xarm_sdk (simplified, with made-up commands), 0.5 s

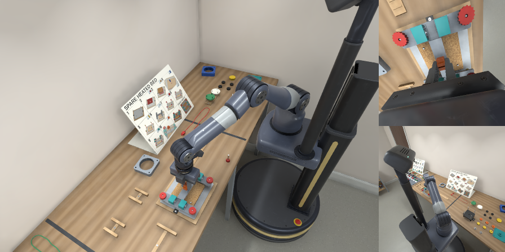R 335 573 892, 0 1 -100, -100 0 0, 18. Base. Camera 18 1006 1753, 39 -60 -70, -87 -49 -6
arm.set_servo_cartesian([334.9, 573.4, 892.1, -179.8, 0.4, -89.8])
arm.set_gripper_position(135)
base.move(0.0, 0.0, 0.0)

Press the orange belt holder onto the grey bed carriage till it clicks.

arm.set_servo_cartesian([334.1, 573.4, 873.6, -179.8, 0.3, -89.8])
arm.set_gripper_position(0)
base.move(-0.1, 0.1, 0.0)
